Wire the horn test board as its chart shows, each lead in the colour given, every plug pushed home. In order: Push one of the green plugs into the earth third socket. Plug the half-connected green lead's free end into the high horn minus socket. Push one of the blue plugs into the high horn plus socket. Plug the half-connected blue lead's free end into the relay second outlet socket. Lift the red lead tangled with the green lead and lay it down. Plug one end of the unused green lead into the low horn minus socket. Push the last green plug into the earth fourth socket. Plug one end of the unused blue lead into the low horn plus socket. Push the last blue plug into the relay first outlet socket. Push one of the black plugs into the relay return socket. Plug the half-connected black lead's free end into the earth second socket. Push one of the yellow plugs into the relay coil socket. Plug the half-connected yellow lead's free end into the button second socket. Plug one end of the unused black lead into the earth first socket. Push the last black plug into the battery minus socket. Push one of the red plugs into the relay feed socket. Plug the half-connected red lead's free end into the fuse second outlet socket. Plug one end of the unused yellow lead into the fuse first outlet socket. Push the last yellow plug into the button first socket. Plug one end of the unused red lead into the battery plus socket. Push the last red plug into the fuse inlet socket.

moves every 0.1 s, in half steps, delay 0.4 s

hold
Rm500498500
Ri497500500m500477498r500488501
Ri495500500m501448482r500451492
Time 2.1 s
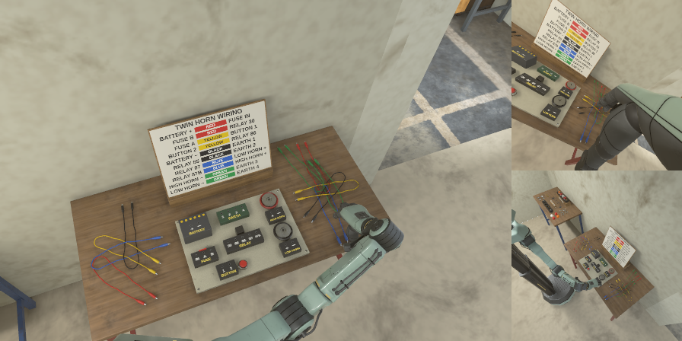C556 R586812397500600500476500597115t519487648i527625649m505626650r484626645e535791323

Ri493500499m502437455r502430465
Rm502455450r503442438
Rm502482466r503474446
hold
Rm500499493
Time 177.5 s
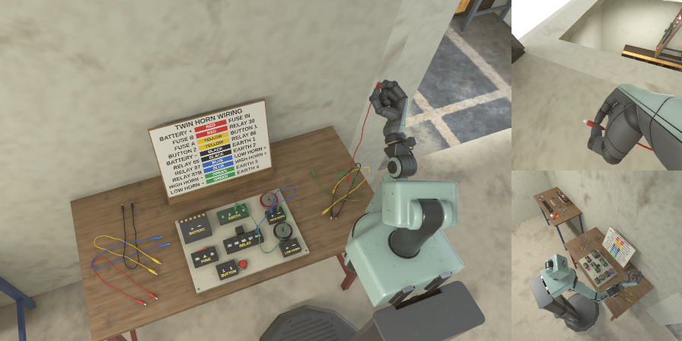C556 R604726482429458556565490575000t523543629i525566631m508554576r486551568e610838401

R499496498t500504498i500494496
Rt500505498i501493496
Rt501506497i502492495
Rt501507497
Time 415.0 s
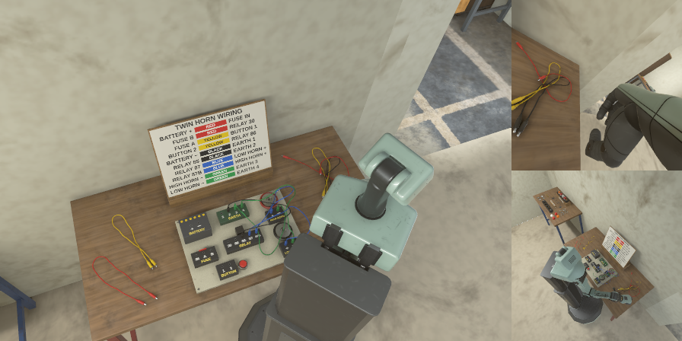C556 R631856471510599506507493600012t522535628i524578630m508553589r487548580e586850381

R439536522498446519500
R439536521496446518500
R439536521495444516500
R437536521495444516500
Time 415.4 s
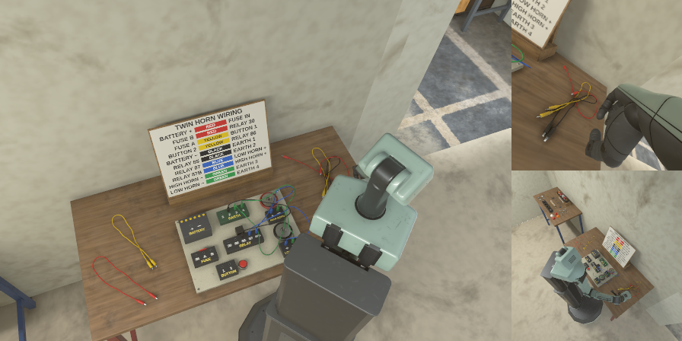C556 R617864475495600508467491594012t522535628i524578630m508553589r487548580e588849384

R439536521492444515500
R440536520491448514500
R448536518492454511500
R457538513493462508500
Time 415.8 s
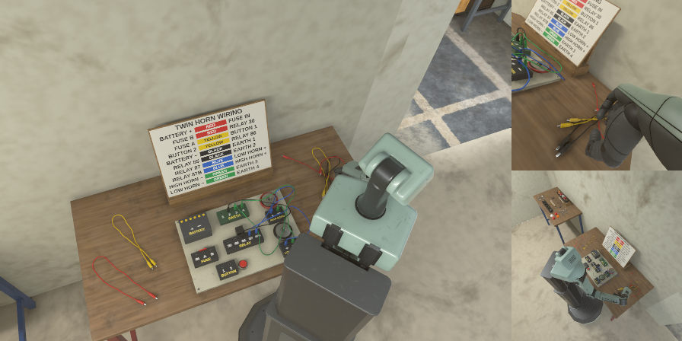C556 R603872479481598500433488573012t522535628i524578630m508553589r487548580e593847393

R472534508494476505500
R487530505496488502500
R495522503
R498514501500498500500
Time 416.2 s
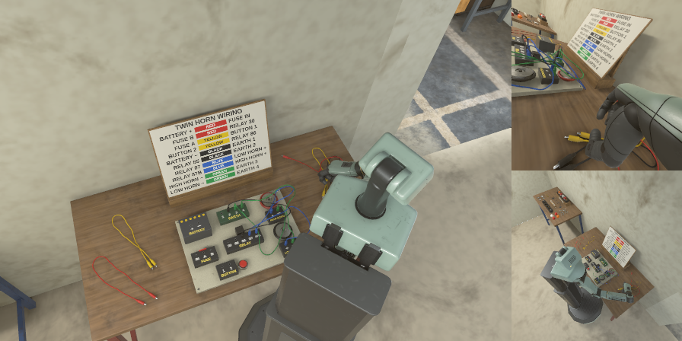C556 R591880482476596486413485546012t522535628i524578630m508553589r487548580e596843405

hold
R500502500
hold
hold
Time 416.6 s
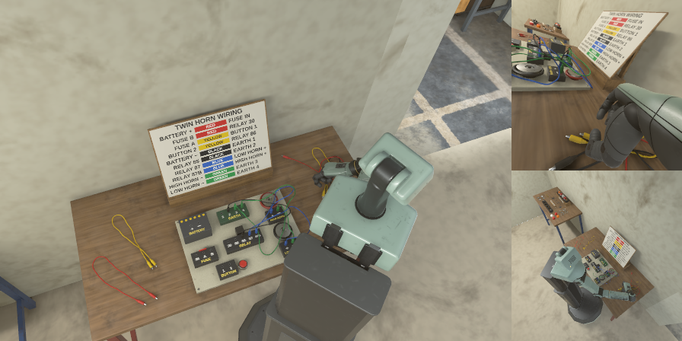C556 R589885483476595482410485541012t522535628i524578630m508553589r487548580e596842408

R500506500
R500514500
R498522501
R497528504
R496528505
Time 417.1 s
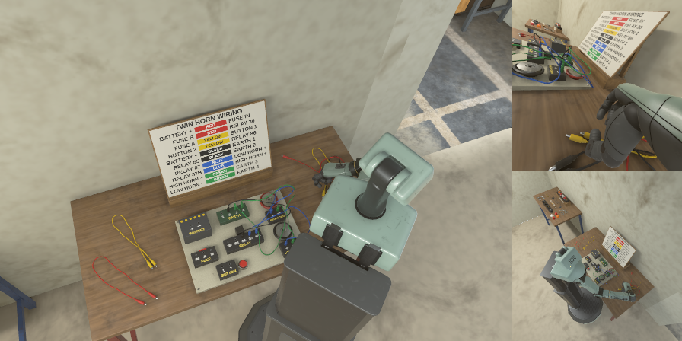C556 R589885483476596482410485541012t522535628i524578630m508553589r487548580e596842408

R493522504
R487514505
R479508507500502500500
R474504511500508500500
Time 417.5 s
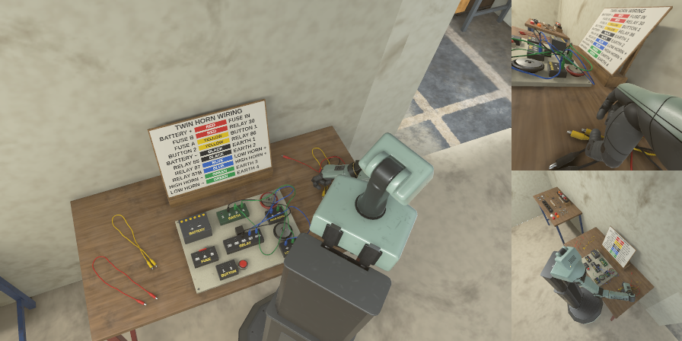C556 R588891483476595482410485541012t522535628i524578630m508553589r487548580e596842408

R472504519502514499500
R469502523503518501500
R466502526501522502500
R465502527500524500500
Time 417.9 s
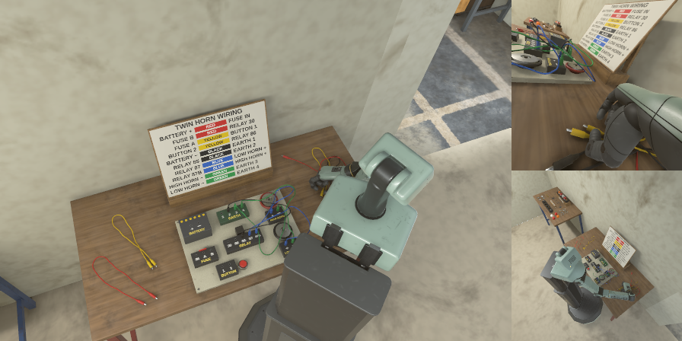C556 R585894485476595482411485542012t522535628i524578630m508553589r487548580e594843407

R465502527500524500500t500500501
R465504527503524501500
R466504526503524501500
R466502526500524500500
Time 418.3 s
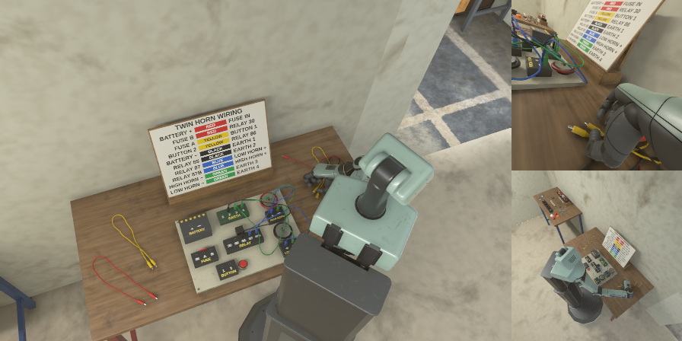C556 R578894490474595486418485555012t522534628i524578630m508553589r487548580e591844405

R467500524500522500500
R477486516503514501500t499501500
R488472508503508501500
R496470502
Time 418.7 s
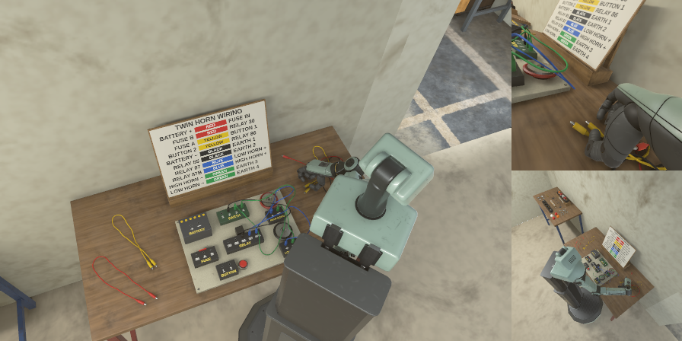C556 R571894496472596491429485569012t523534629i524578630m508553589r487548580e587846402

R499476498
R500488500
R501496502
hold
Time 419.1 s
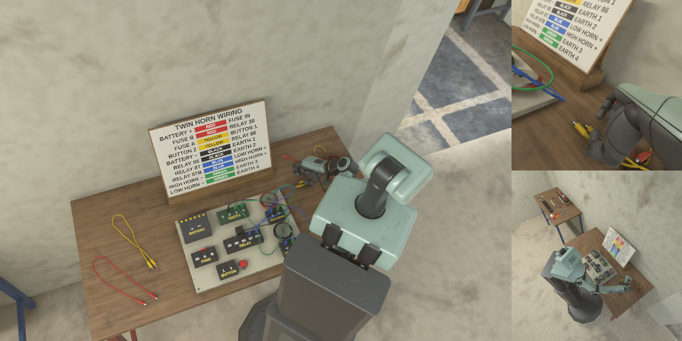C556 R566890500471596495436485575012t522535629i524578630m508553589r487548580e586846400

hold
hold
hold
hold
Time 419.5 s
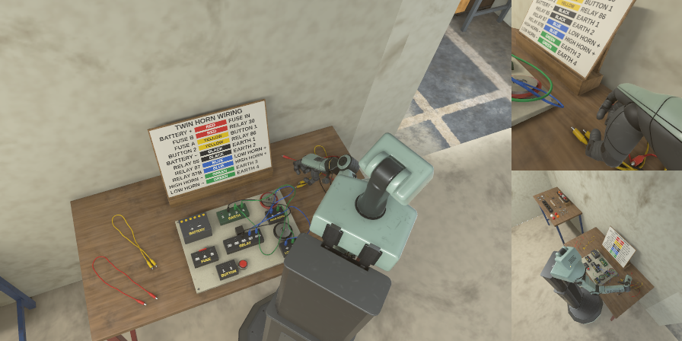C556 R566888500471596495436485575012t522535629i524578630m508553589r487548580e586846400

hold
R497500499
R487500500500506500500t501501500i500499500
R474500498498512501500t501504498i500496498m500500499r500500498
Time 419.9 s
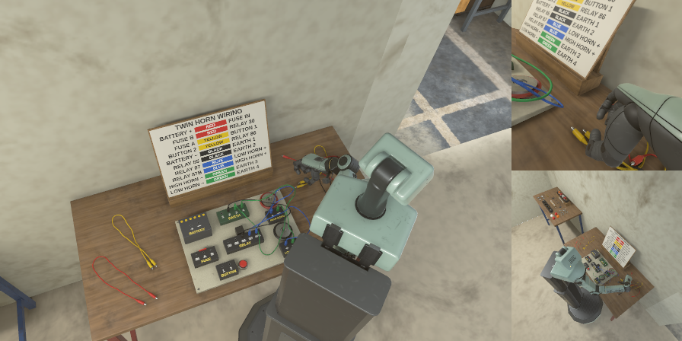C556 R566888500471596495436485575012t522535629i524578630m508553589r487548580e586846400

R462504497498516501500t501500500i500499500m500500501r500500501
R458506497500518500500t500503499i500497499m500500499r500500499
R470516498500514500500t500499501i500501501m500500501r500500501
R487524500t500501500i500499500
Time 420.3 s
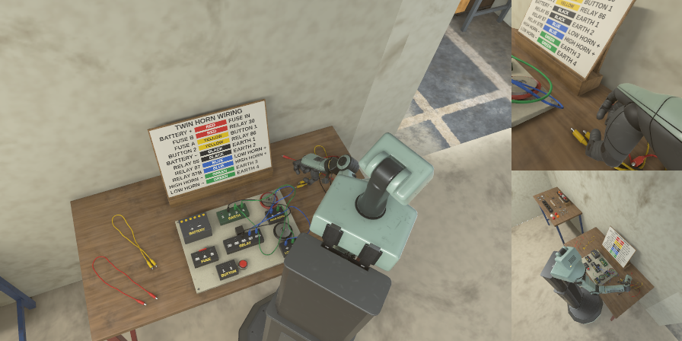C556 R564888500471596495438485577011t522535629i524578630m508553589r487548579e584847398

R498528496t500499501i500501501
R503526494503502501500
R511516486502504499500
R516516474500504500500t499497501
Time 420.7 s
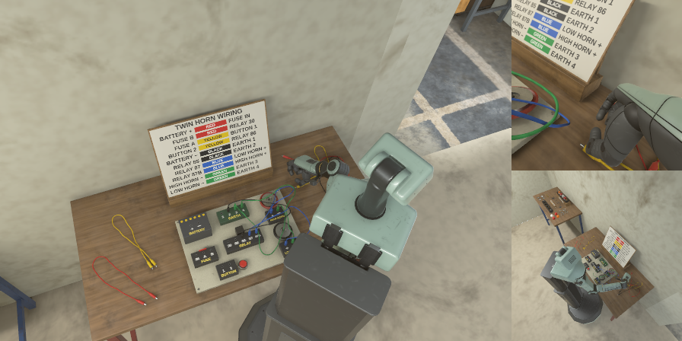C556 R557890499470596498447486584008t523537628i524576630m508553589r487548579e582848393

R521516471500504500500t498495502
R525514469500504500500t497493503
R525512469501504502500t497491505
R525512469499504503500t497489506
